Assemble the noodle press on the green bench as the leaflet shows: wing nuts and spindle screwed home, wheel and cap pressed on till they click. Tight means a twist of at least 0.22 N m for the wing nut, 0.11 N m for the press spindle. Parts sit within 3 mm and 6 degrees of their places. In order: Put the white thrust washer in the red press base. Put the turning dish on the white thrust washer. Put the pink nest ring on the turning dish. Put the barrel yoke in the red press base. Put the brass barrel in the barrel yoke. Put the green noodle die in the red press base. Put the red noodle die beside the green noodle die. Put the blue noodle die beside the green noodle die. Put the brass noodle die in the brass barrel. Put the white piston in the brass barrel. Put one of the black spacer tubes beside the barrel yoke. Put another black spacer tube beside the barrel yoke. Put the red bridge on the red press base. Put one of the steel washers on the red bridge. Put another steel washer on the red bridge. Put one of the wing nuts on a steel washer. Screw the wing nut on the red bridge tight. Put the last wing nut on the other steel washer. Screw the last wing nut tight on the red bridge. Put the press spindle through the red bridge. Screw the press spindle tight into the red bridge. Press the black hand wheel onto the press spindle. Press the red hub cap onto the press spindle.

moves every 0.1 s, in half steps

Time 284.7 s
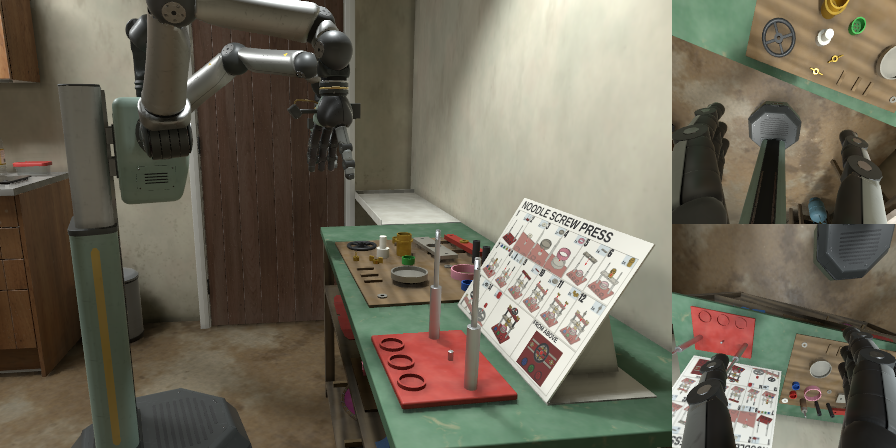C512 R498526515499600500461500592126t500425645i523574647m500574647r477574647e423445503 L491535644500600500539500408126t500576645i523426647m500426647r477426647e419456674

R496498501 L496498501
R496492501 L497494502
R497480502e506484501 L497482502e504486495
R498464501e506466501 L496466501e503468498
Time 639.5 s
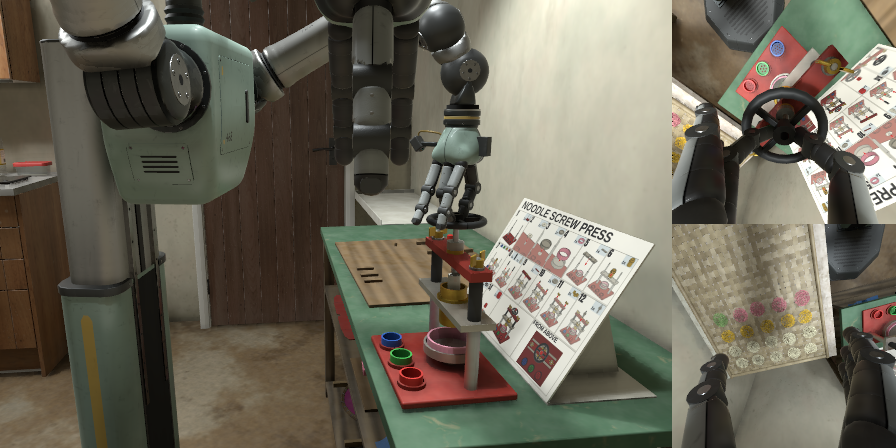C512 R504504338499600500508500600126t500425645i523574647m500574647r477574647e433423363 L551540463499600498573502569018t500519644i523417644m500483646r477420645e520446530

L498514504
L497508502
hold
hold
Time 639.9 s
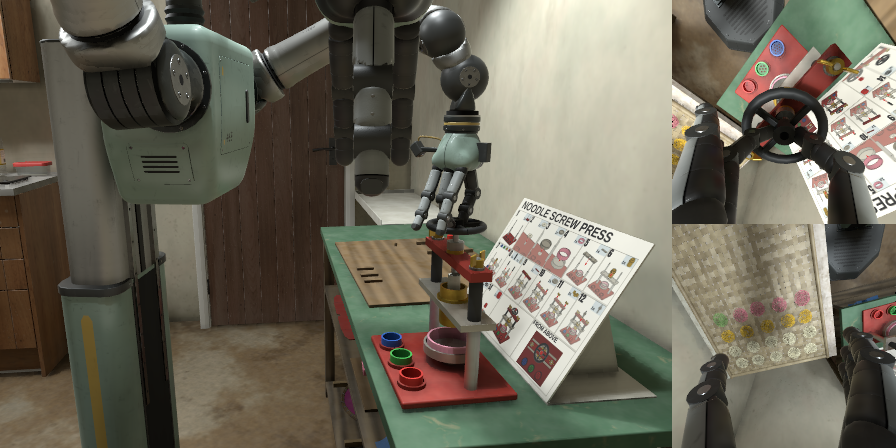C512 R505504338499600500508500600126t500425645i523574647m500574647r477574647e433423363 L551542463499600498573502569018t500519644i523417644m500483646r477420645e521447530

hold
L497510502
L497522502
L497528502
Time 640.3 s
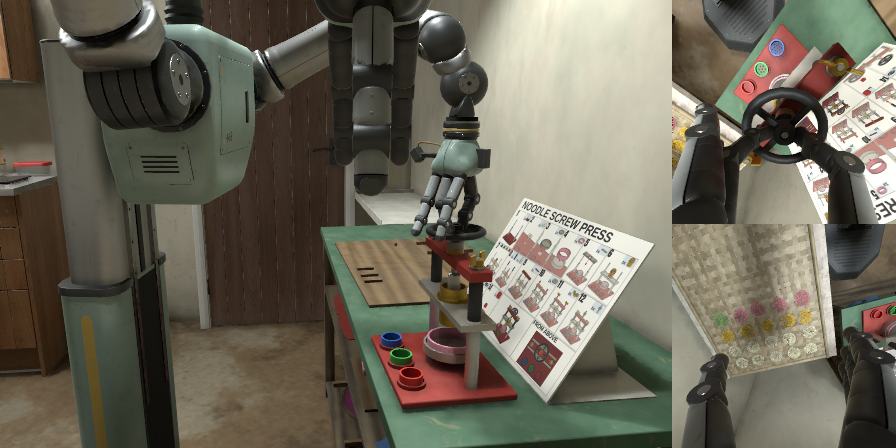C512 R505504338499600500508500600126t500425645i523574647m500574647r477574647e433423363 L551546463499600498573502569018t500519644i523417644m500483646r477420645e521449530

L498528501
L497526502
L497526502
L497526502501500502500
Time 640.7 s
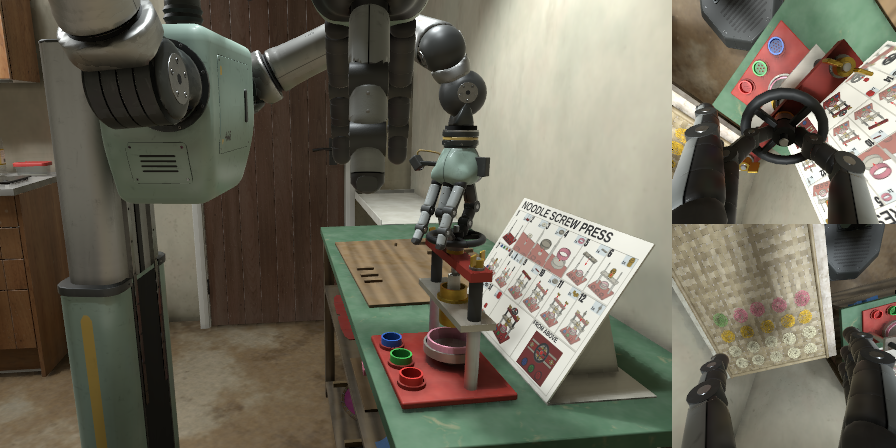C512 R504504338499600500508500600126t500425645i523574647m500574647r477574647e433423363 L551548463500600498572502569018t500519644i523417644m500483646r477420645e523451530

L497524502
hold
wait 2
L497514502
L497504502
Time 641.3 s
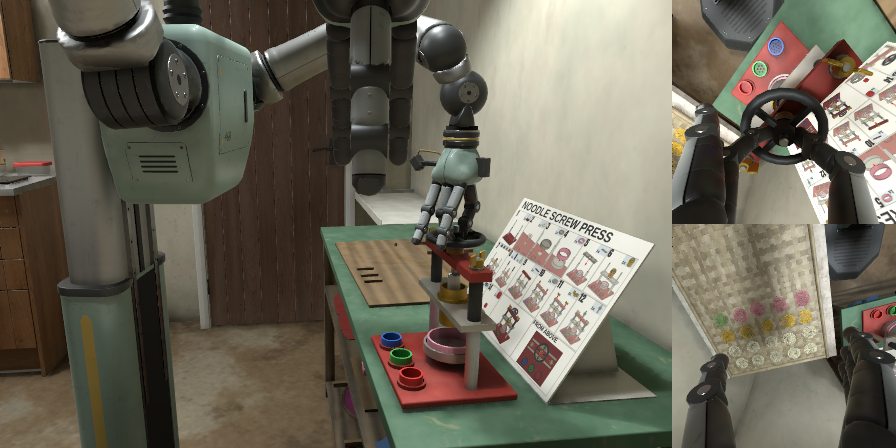C512 R504504338499600500508500600126t500425645i523574647m500574647r477574647e433423363 L551548463499600498572502569018t500519644i523417644m500483646r477420645e523451529

L497498502
L497492502
L497490502
hold
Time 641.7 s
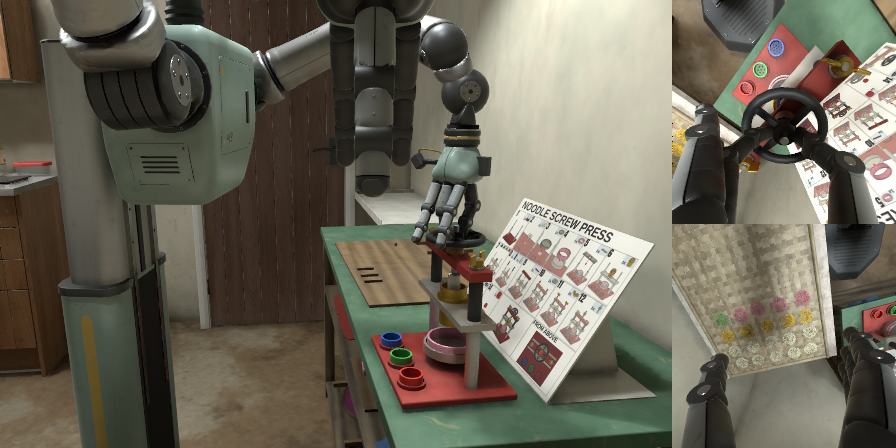C512 R505504338499600500508500600126t500425645i523574647m500574647r477574647e433423363 L551548463498600498573502569018t500519644i523417644m500483646r477420645e522451530

hold
L497496502t500485494i500497498m500523490
L497498502t500499500i500499500m500501500
Lt500501500m500499500
L497500502
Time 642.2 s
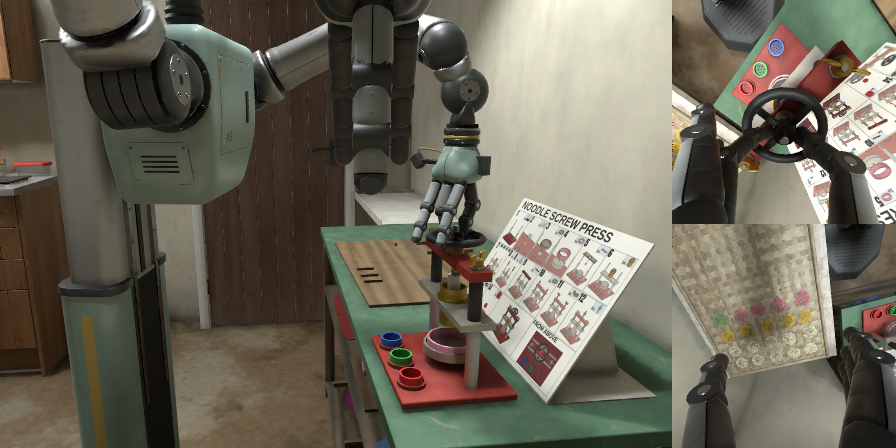C512 R504504338499600500508500600126t500425645i523574647m500574647r477574647e433423363 L551548463499600498572502569023t500522645i523417644m500481647r477420645e522451530

Lt500500499m500500499
L497500502t500500499m500499499r500499499
Lt500505500i500496497m500494500r500495497
Lt500510500i500489493m500490500r500486492
Lt500511500i500486490m500492500r500486492
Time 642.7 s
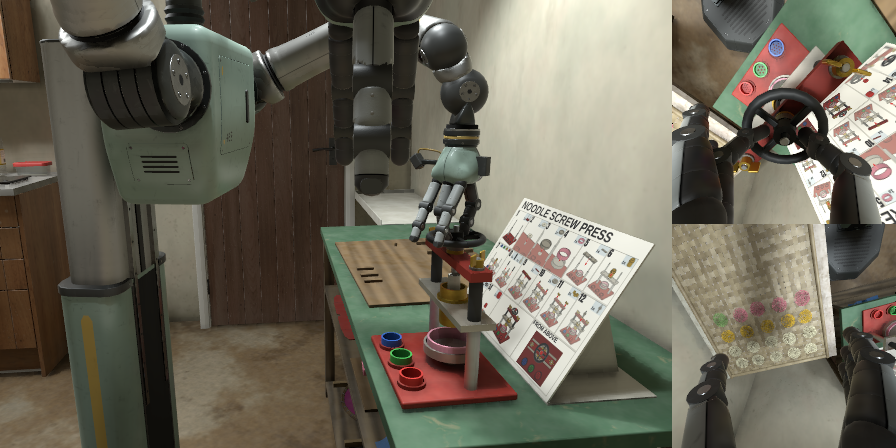C512 R505504338499600500508500600126t500425645i523574647m500574647r477574647e433423363 L551548463499600498572502569036t500527644i523410639m500474647r477411640e522451530

Lt500505500i500487490m500496500r500487491
L497496502t500498500i500490492m500502500r500489491e495492494
L498476501i500494495m500506499e491482494
L499458506t500489498i500501501m500517495r500499499
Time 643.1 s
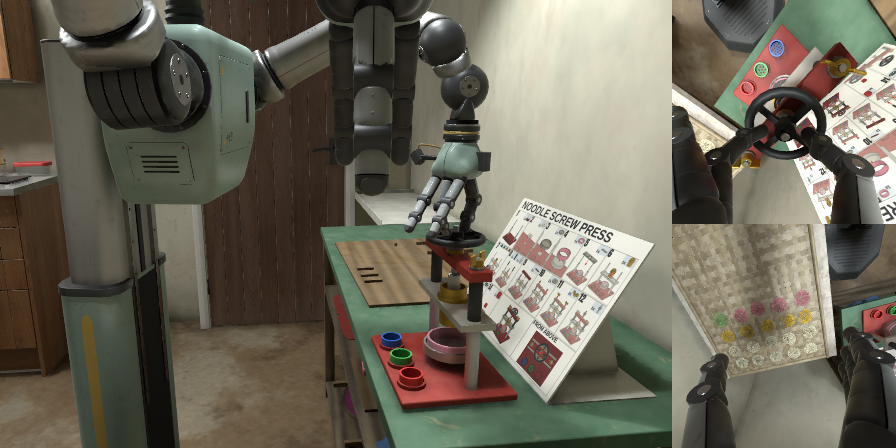C512 R505504338499600500508500600126t500425645i523574647m500574647r477574647e433423363 L551544463499600498572502569035t500528644i523398630m500476646r477399631e521449529

L496454525t500499500i500499499m500501500r500498498
L493464550t500497500m500502500
L494482582502498499500t500502501m500492502
L493502603502494499500m500495501
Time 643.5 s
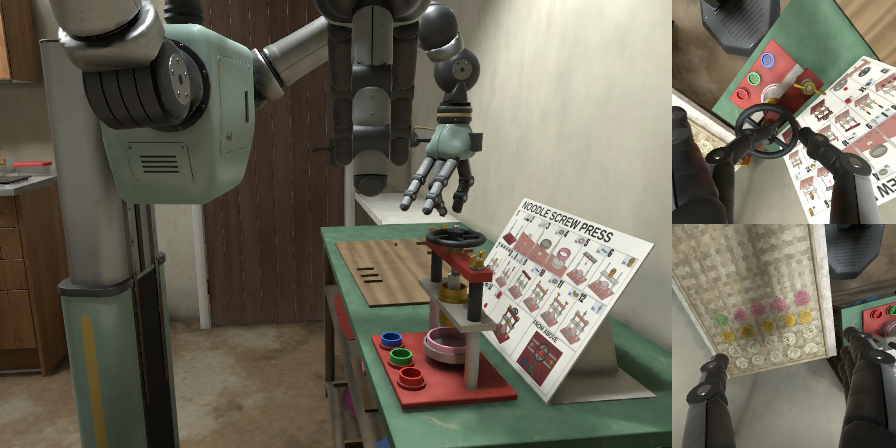C512 R504504338499600501508499600126t500425645i523574647m500574647r477574647e433423363 L550539476499600499572501570030t500525644i523398629m500478646r477398629e520444540

L493516613502490499500e493502590
L493522613502484499500r500499500e489506588
L491524612503480500500e486512588
L490524613501476502500e482516589
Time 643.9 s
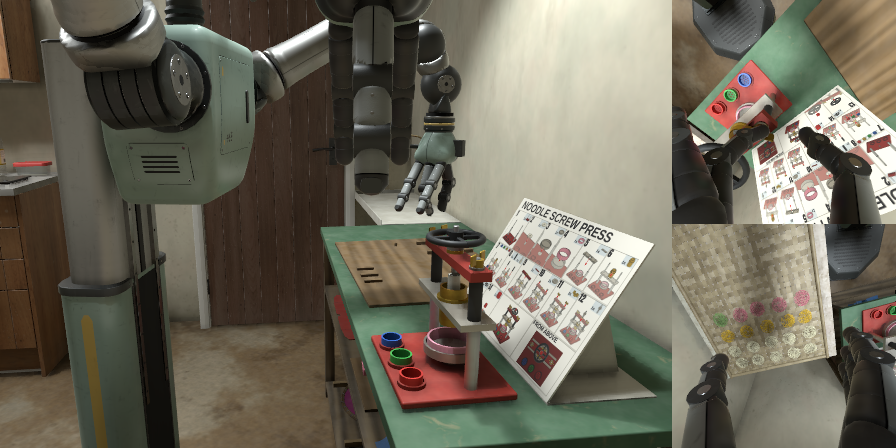C512 R505504338499600501508500600126t500425645i523574647m500574647r477574647e433423363 L549544501500600500562500578033t500526645i523397629m500475646r477397629e517445561

L490526613500472500500
L491526612500468500500
L491526614501464502500
L491526614503462500500e463524580
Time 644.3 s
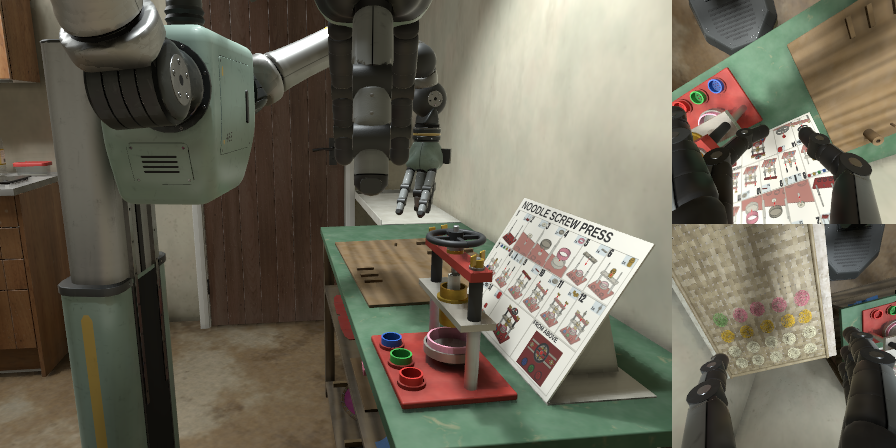C512 R504504338499600501508500600126t500425645i523574647m500574647r477574647e433423363 L548549523500600500543500590033t500526645i523397629m500475646r477397629e510451582

L491526612502462499500e458524574
L492524609500460500500e454528572
L491524604500460500500e457530562
L492522599502462499500
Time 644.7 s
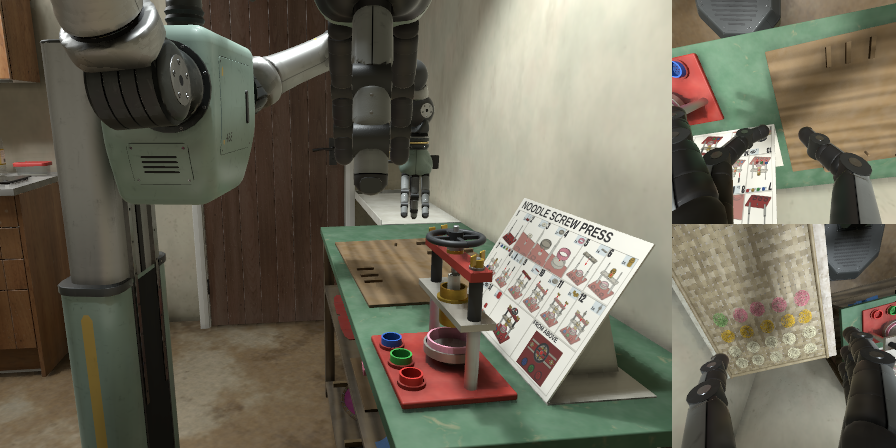C512 R504504338499600500508500600126t500425645i523574647m500574647r477574647e433423363 L546555549500600500511500599033t500526645i523397629m500475646r477397629e500457598

L494516575502470499500
L494510549501478502500
L497504522
hold
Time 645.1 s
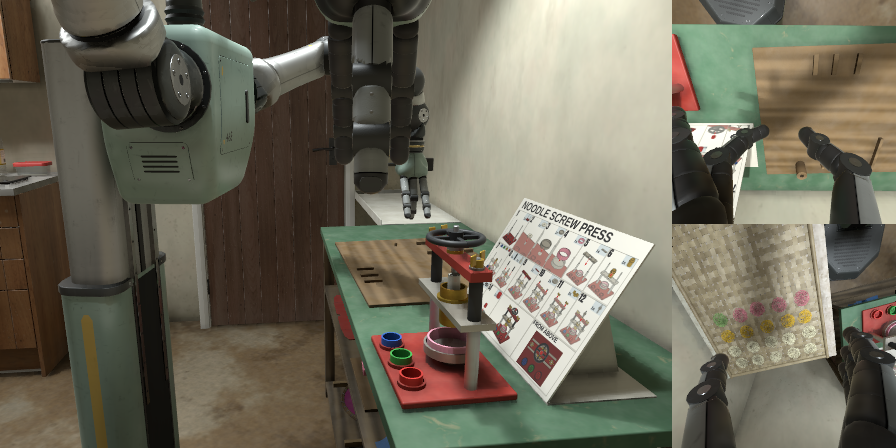C512 R505504339499600500508500600126t500425645i523574647m500574647r477574647e433423363 L546558558499600500497500600033t500526645i523397629m500475646r477397629e495461605

L498500501502500499500
hold
L497498500
L497498500
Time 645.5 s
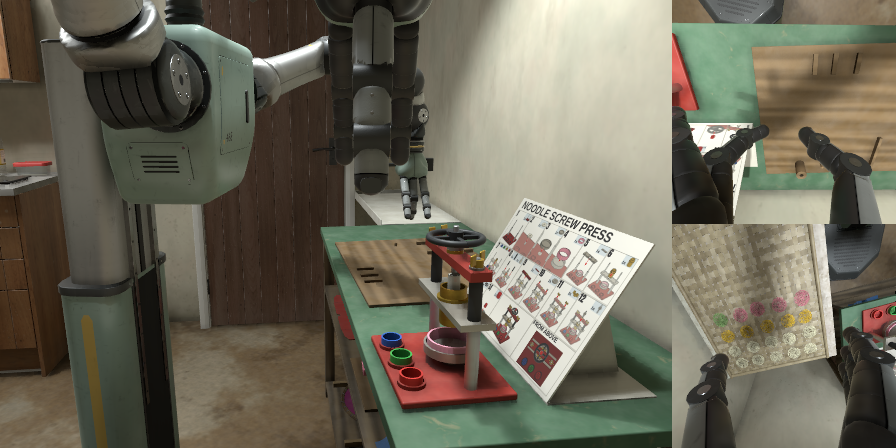C512 R505504338499600500508500600126t500425645i523574647m500574647r477574647e433423363 L546558558500600500497500600033t500526645i523397629m500475646r477397629e495461605

B498505496
B496514489
B493523481
B490532473
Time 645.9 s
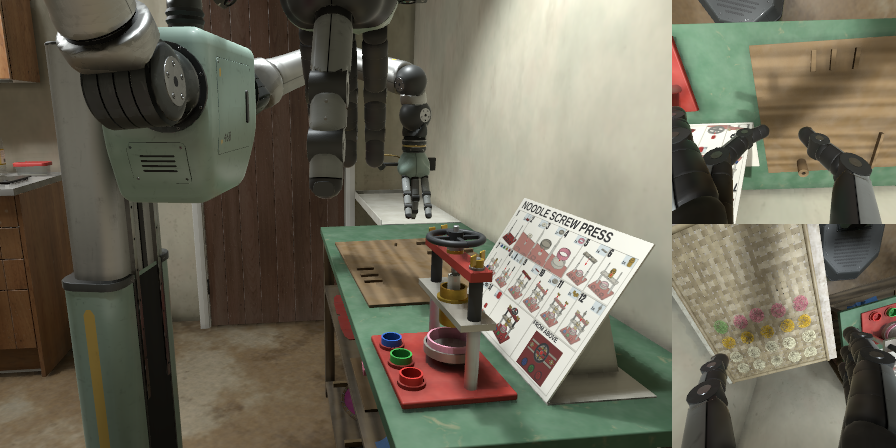C512 R497504341499600501512499599126t500425645i523574647m500574647r477574647e428423368 L548558560500600501502499600033t500526645i523397629m500475646r477397629e497461608

B488541467
B486548461
B485554456
B484559451
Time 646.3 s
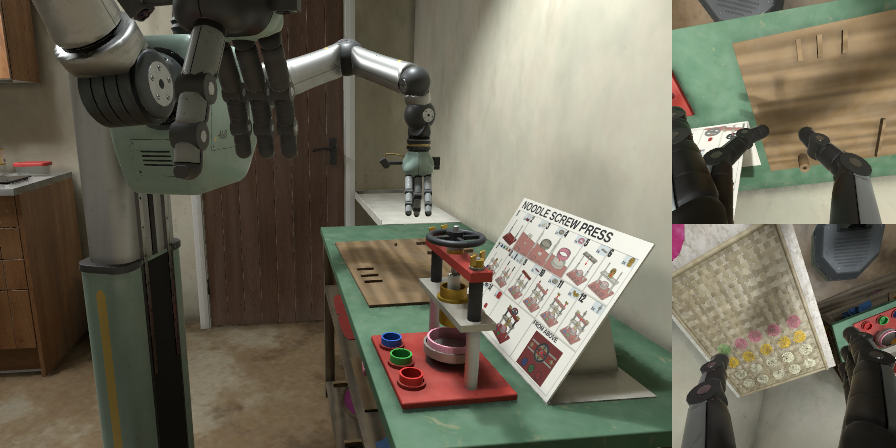C512 R475504356499600501525500597126t500425645i523574647m500574647r477574647e411423389 L552558566500600501514499599033t500526645i523397629m500475646r477397629e507461619

B483563449
B482564448
B482564447
B483563448
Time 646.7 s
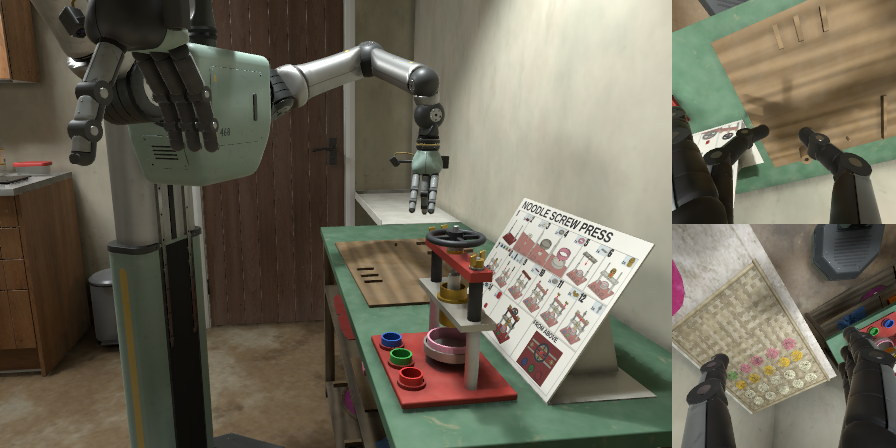C512 R452504376499600501538500593126t500425645i523574647m500574647r477574647e392423421 L558558573500600500528500596033t500526645i523397629m500475646r477397629e524461632

B484562449
B484557453
B485552457
B487544464
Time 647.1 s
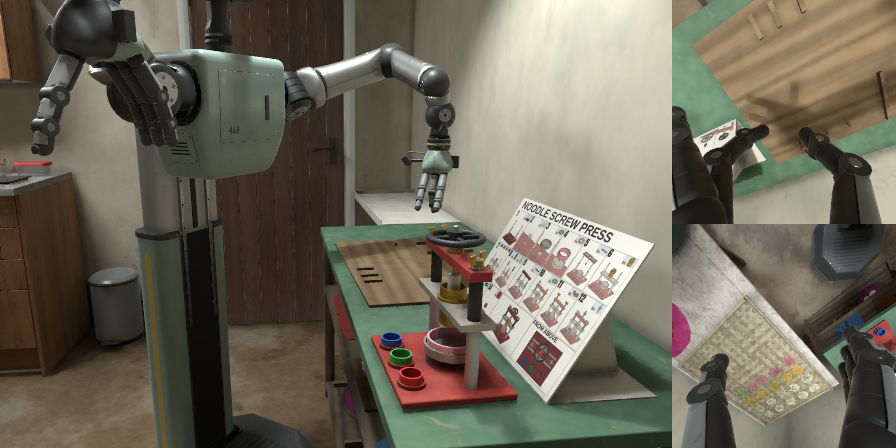C512 R431504401499600501552500585126t500425645i523574647m500574647r477574647e379423452 L567558579500600500543500590033t500526645i523397629m500475646r477397629e540461642

B489537469
B492528476
B495519484
L498498497500500500500 B497510492
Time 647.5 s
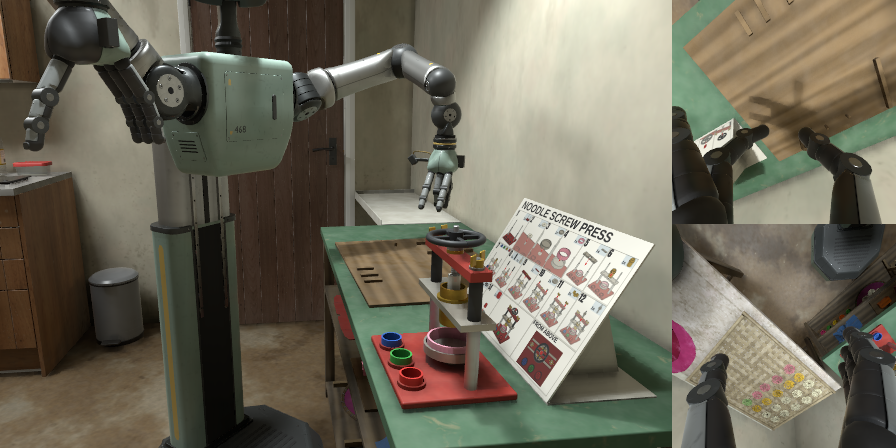C512 R423504412499600500558500582126t500425645i523574647m500574647r477574647e374423468 L571558580500600500549500587033t500526645i523397629m500475646r477397629e550461646

L498498497
hold
hold
hold
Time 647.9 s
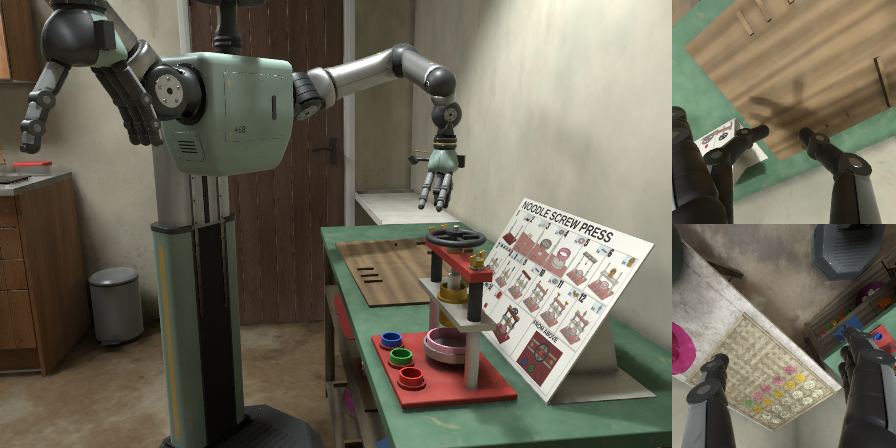C512 R423504412499600501558500582126t500425645i523574647m500574647r477574647e374423469 L571558580500600500549500587033t500526645i523397629m500475646r477397629e550461646

hold
hold
hold
hold
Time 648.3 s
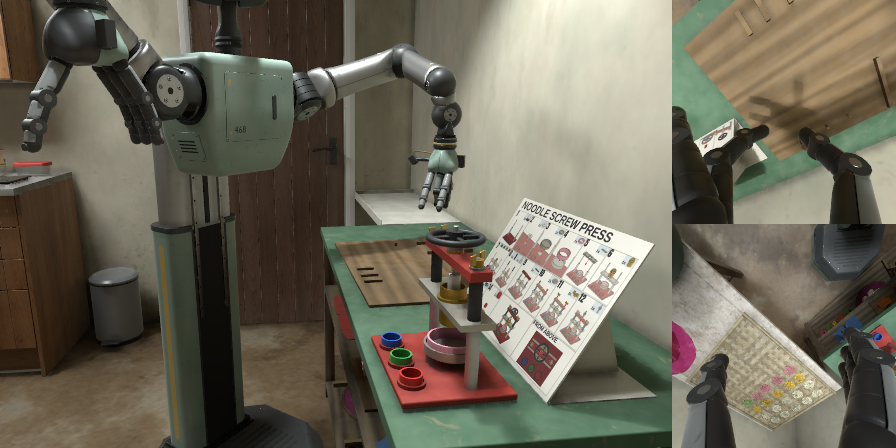C512 R423504412499600501558500582126t500425645i523574647m500574647r477574647e374423469 L571558580500600500549500587033t500526645i523397629m500475646r477397629e550461646

L500500503
L506506521
L515514544
L526522568500494500500
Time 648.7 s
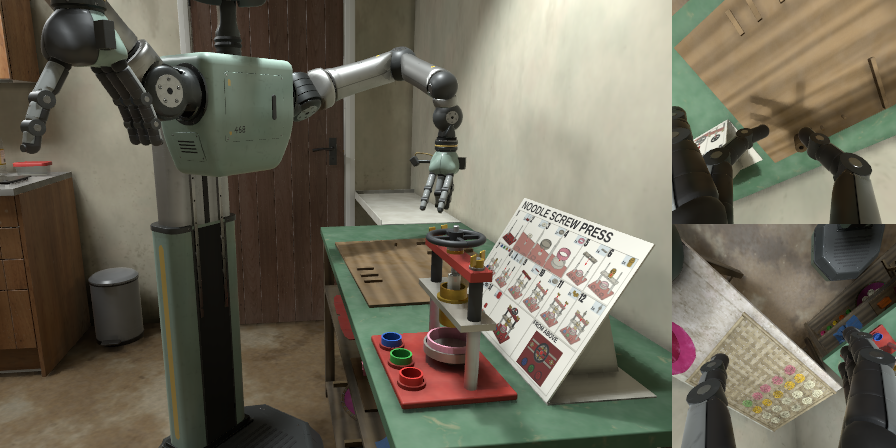C512 R423504412499600501558500582126t500425645i523574647m500574647r477574647e374423469 L573560586500600500548500588034t500526645i523397629m500475646r477397629e549463650

L533530588500488500500
L539534598500482500500
L539536601499474498500
L536536601500466500500e474554555
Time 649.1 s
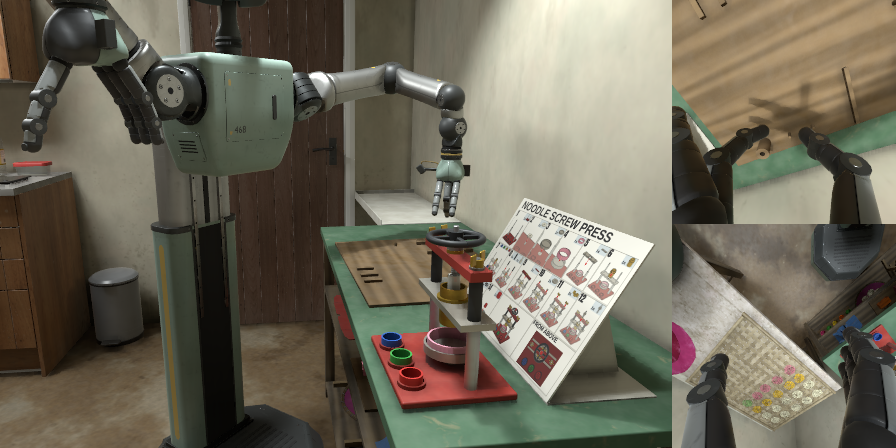C512 R423504412499600501558500582126t500425645i523574647m500574647r477574647e374423469 L582568608500600499533501594034t500526645i523397629m500475646r477397629e544472664

L537536602502462499500e473552548
L539536601502458499500e474546542
L537534600502454499500
L535534604502452499500
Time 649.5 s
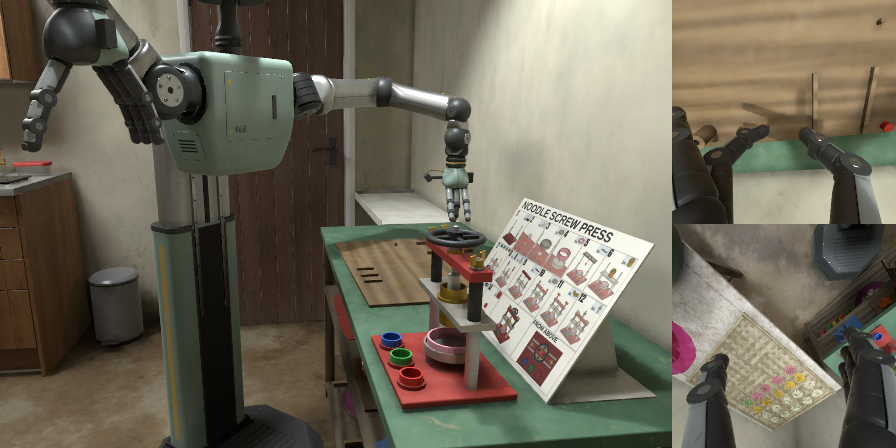C512 R423504412499600501558500582126t500425645i523574647m500574647r477574647e374423469 L590575627499600500504500600034t500526645i523397629m500475646r477397629e538483673

L533534603502452499500
L531532604502452499500
L530532603500454497500
L527532605500458497500
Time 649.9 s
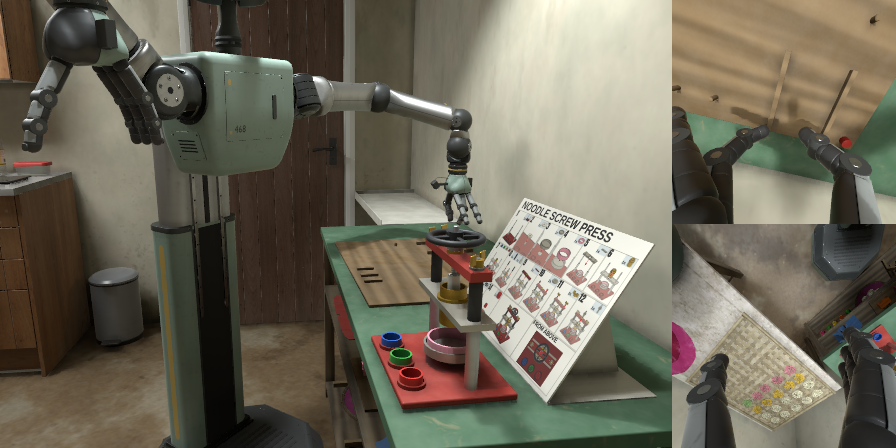C512 R423504412499600501558500582126t500425645i523574647m500574647r477574647e374423469 L597583650500600499468500595034t500526645i523397629m500475646r477397629e534487678

L523530608502462499500
L521528607502468499500
L517526605502474499500e510512490
L512524596502482499500e513514488
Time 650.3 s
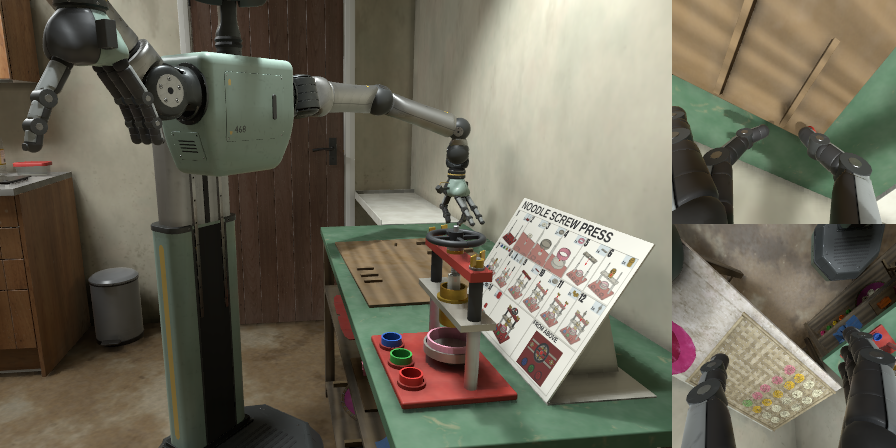C512 R423504412499600501558500582126t500425645i523574647m500574647r477574647e374423469 L603591677499600500444500583034t500526645i523397629m500475646r477397629e535489677

L508524584502490499500e515516484
L506520568500496497500e515516486
L503518550
L500516533
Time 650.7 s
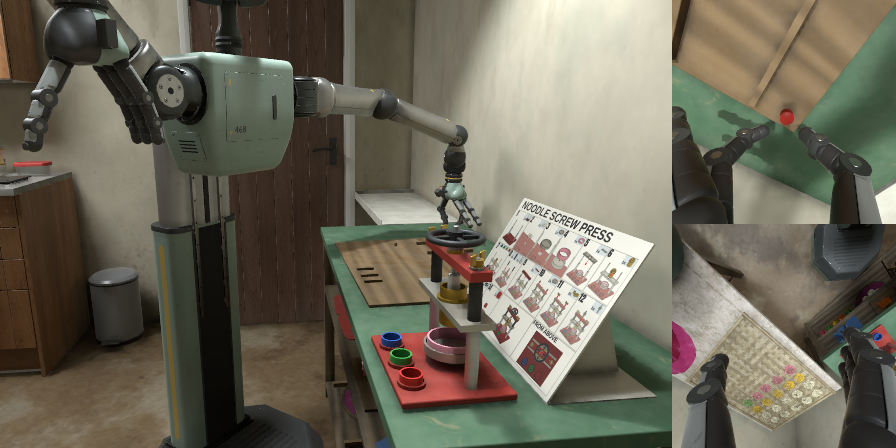C512 R423504412499600501558500582126t500425645i523574647m500574647r477574647e374423469 L604596690500600500441500581034t500526645i523397629m500475646r477397629e538492674

L499512516
L499504506
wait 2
L497498500
hold
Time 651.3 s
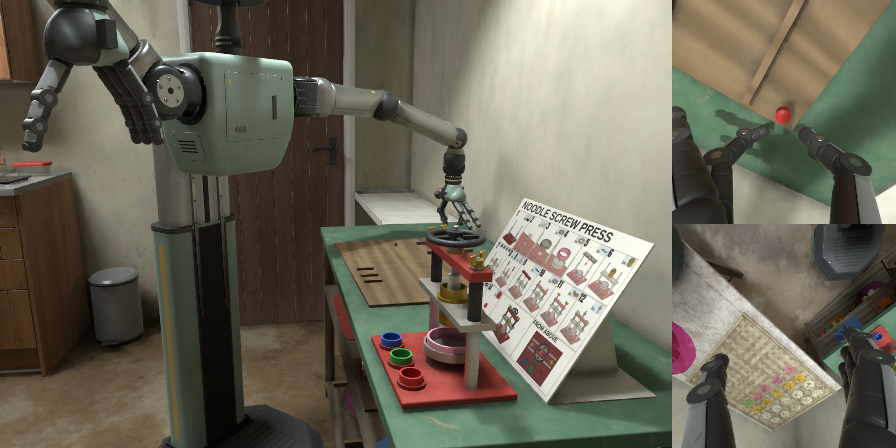C512 R423504412499600501558500582126t500425645i523574647m500574647r477574647e374423469 L604597692500600500442500581034t500526645i523397629m500475646r477397629e539493672

L496498498
L495498496
hold
hold
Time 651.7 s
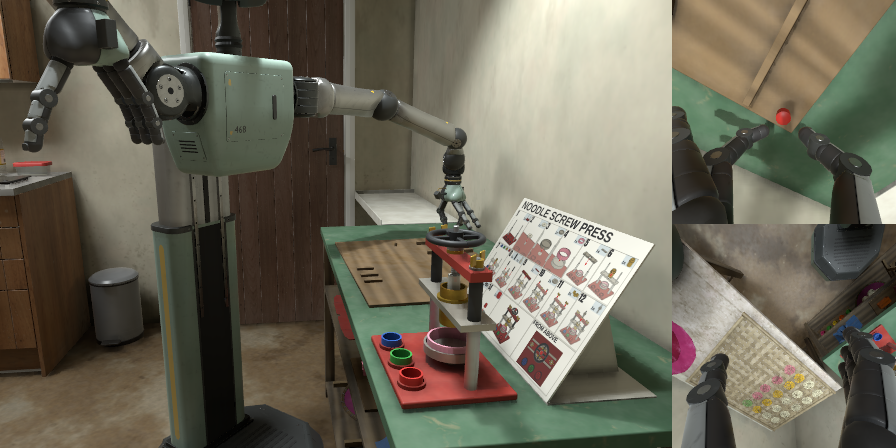C512 R423504412499600501558500582126t500425645i523574647m500574647r477574647e374423469 L604597691500600500442500581034t500526645i523397629m500475646r477397629e538493673

hold
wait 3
L498512497500494500500
L496526495500490500500
L498532497500492500500
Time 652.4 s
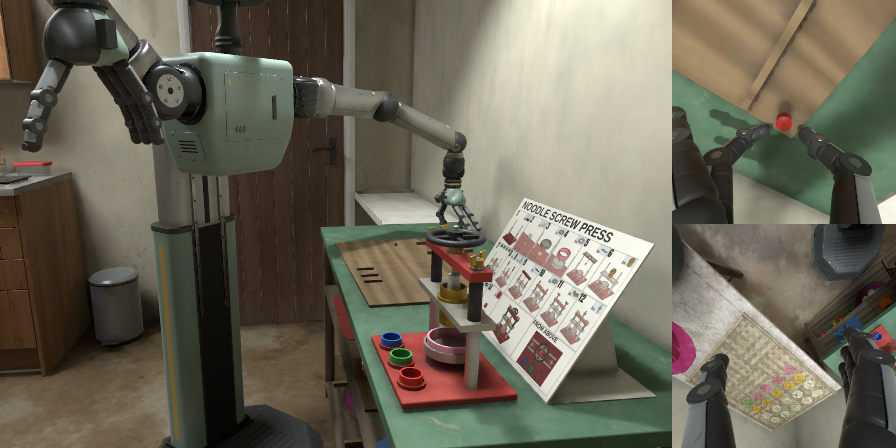C512 R423504412499600501558500582126t500425645i523574647m500574647r477574647e374423469 L604601691500600500438500578034t500526645i523397629m500475646r477397629e539494672

L499532498500494500500t500499500m500501500
L498522497t500495500m500504500
L497512500t500492500m500508500
Lt500490500m500510500
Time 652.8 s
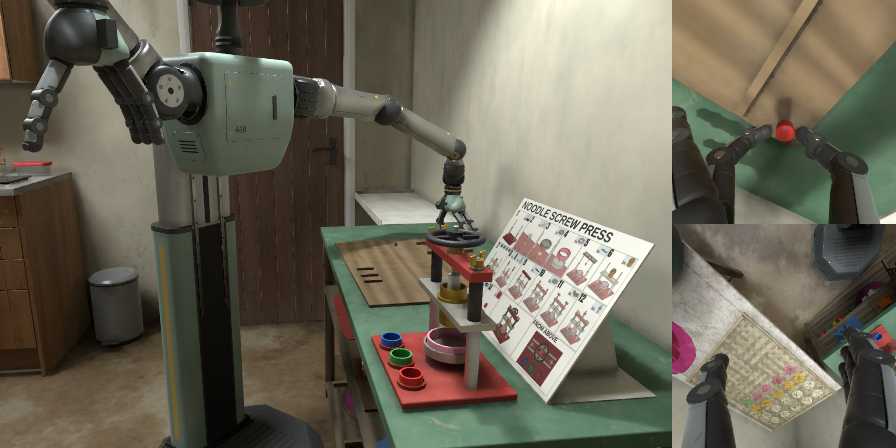C512 R423504412499600501558500582126t500425645i523574647m500574647r477574647e374423469 L604606690500600500436500577024t500521645i523397629m500480646r477397629e540497670

hold
Lt500494498i500502502m500508497r500502501
Lt500485494i500505504m500523489r500504504
Lt500476487i500506505m500537478r500506505
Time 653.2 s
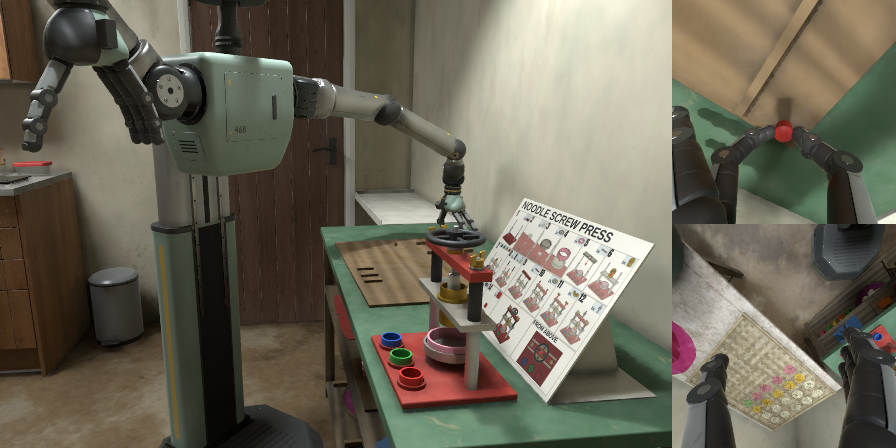C512 R423504412499600501558500582126t500425645i523574647m500574647r477574647e374423469 L604606690500600500436500577017t500518645i523399631m500483646r477399631e540497670

Lt500474486i500506505m500539476r500506505
Lt500473486i500506505m500539476r500506505
L497498500i500506505r500506505
Li500507505r500507505
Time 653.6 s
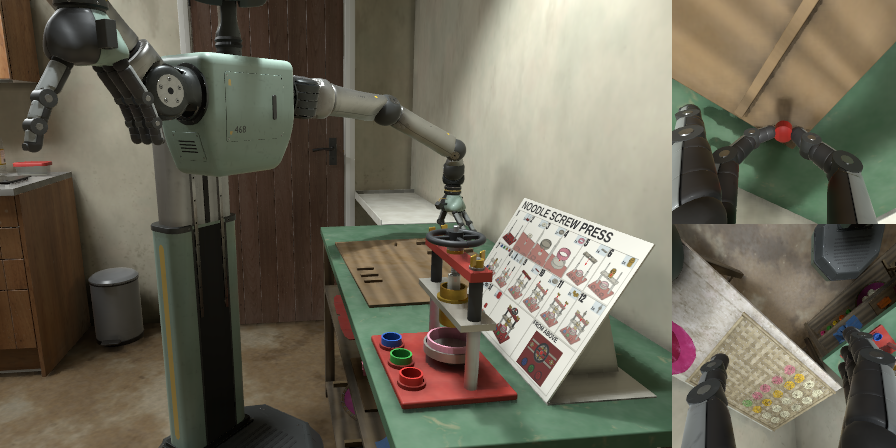C512 R423504412499600501558500582126t500425645i523574647m500574647r477574647e374423469 L604606690500600500436500577015t500516644i523407637m500484646r477407637e540497670

hold
hold
L498474497i500502501r500503502
L497452490i500502501r500504502
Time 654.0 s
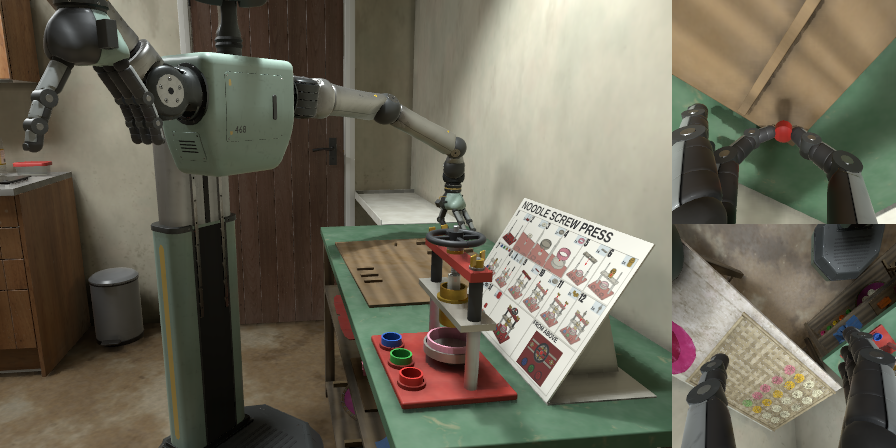C512 R423504412499600501558500582126t500425645i523574647m500574647r477574647e374423469 L604603690500600500436500577015t500516644i523412640m500484646r477412641e540496671

L491440462i500503502
L484440429i500504502
L481448404500502500500r500503502
L478462391i500501501r500504502
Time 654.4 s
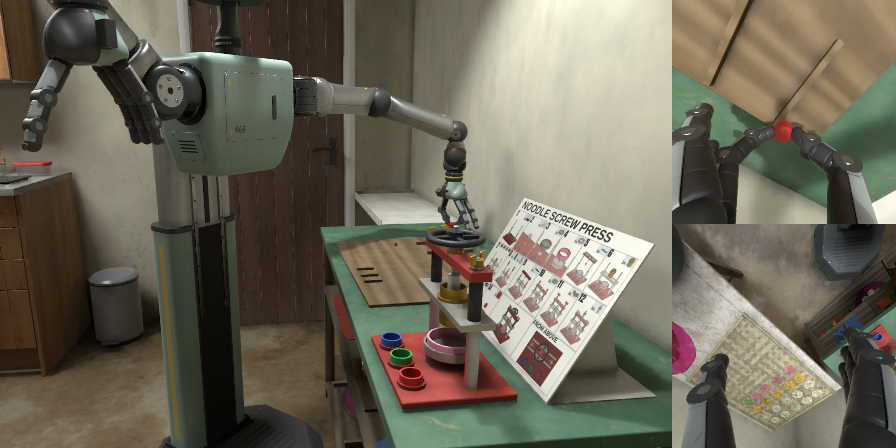C512 R423504412499600501558500582126t500425645i523574647m500574647r477574647e374423469 L601592676501600500437500578015t500516644i523416643m500484646r477416642e533491678

L480468390501504502500i500502501
L481470399
L484476422498504501500i500499499r500502500
L489484448i500500499r500502501
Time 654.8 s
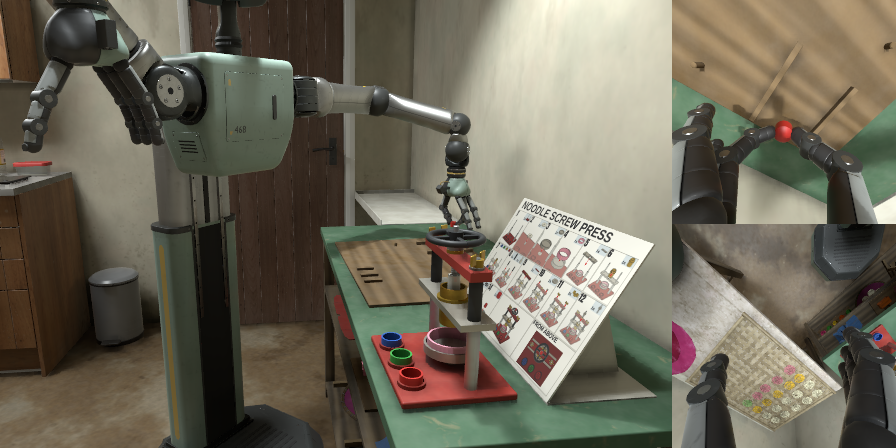C512 R423504412499600501558500582126t500425645i523574647m500574647r477574647e374423469 L597586654500600501439500580015t500516644i523417643m500484646r477421644e533489679

L494492475i500501500r500502501
Li500503501
Li500505502
hold
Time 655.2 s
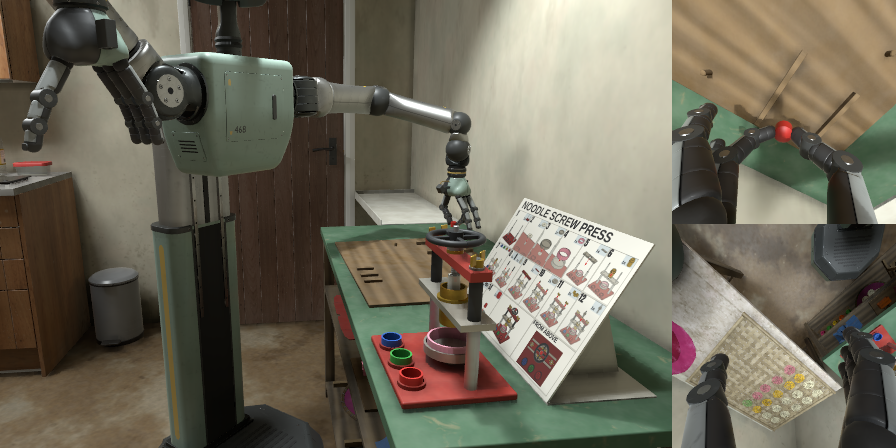C512 R423504412499600501558500582126t500425645i523574647m500574647r477574647e374423469 L597585652500600500439500580015t500516644i523420644m500484646r477422645e533489678

B501499499
B506492494
B514480485
B522469477
